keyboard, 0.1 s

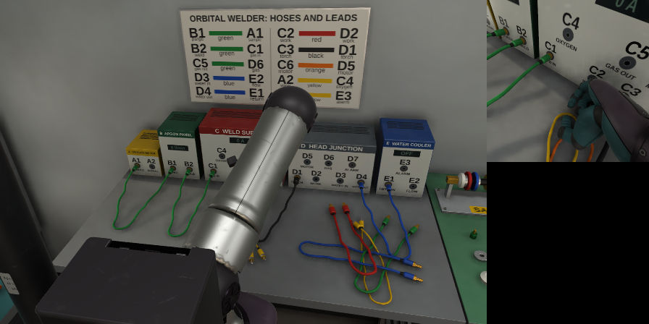R -52 761 1018, -40 91 -1, -3 0 100, 7, tips 18 31 106, 18 63 108, 6 43 74, -10 40 66, -21 39 60. Base. Camera 761, -3 53 85, 100 5 0

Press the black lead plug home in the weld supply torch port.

> x1
